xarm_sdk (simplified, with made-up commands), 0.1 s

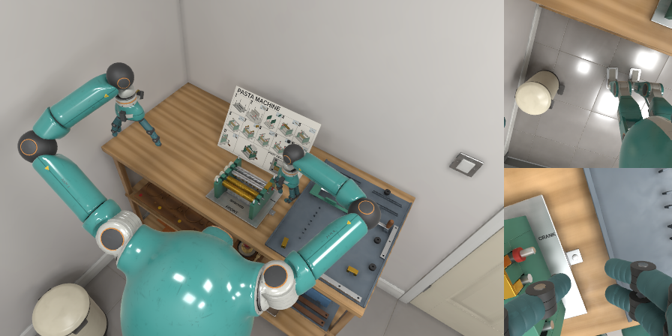R 466 -172 143, 1 -1 -100, -52 -86 0, 26, tips 0 -22 146, 12 21 146, -12 21 147. L 331 329 408, 0 0 -100, 0 -100 0, 126, tips 0 75 145, 12 -74 147, -12 -74 147. Base. Camera -330 -218 1249, 61 14 -78, 30 -95 6
right.set_servo_cartesian([466.0, -171.6, 143.2, 180.0, -0.7, -31.1])
right.set_gripper_position(175)
right.move_thumb(0.0, -22.1, 146.0)
right.move_index(11.5, 21.1, 146.5)
right.move_middle(-11.5, 21.0, 146.6)
left.set_servo_cartesian([330.8, 329.3, 407.8, 180.0, 0.2, 0.1])
left.set_gripper_position(850)
left.move_thumb(0.0, 75.1, 145.4)
left.move_index(11.5, -74.1, 146.5)
left.move_middle(-11.5, -74.1, 146.5)
base.move(0.0, 0.0, 0.0)

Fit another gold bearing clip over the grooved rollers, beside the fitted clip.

right.set_servo_cartesian([442.1, -218.6, 131.2, 179.7, -0.2, -41.6])
right.set_gripper_position(177)
right.move_thumb(0.0, -22.6, 146.1)
right.move_index(11.5, 21.3, 146.4)
right.move_middle(-11.5, 20.4, 147.0)
left.set_servo_cartesian([330.6, 329.9, 407.8, 180.0, 0.1, 0.1])
base.move(0.0, 0.1, 0.0)
